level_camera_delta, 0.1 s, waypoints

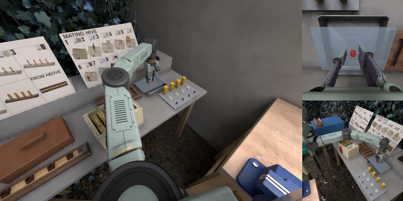R -1 486 666, 0 100 0, -81 0 -59, 34. Base. Camera 547, 0 73 69, 100 0 0

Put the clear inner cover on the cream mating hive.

R500500501500500500476 B500500500
